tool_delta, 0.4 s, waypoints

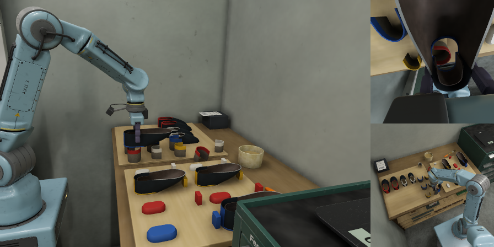R -176 307 903, -1 100 -1, 28 -1 -96, 57. Camera 416, 1 28 96, 100 -3 0

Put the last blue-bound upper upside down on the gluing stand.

R502665499500500499498
